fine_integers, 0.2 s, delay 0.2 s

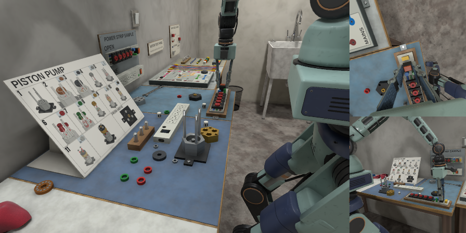R 350 -408 61, 0 -4 -100, -99 -12 0, 28. Base. Camera 158 589 368, 37 -82 -44, -92 -40 -3
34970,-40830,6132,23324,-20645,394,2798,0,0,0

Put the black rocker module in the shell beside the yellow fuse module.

34974,-40795,5282,23250,-20587,674,2044,-1,4,1
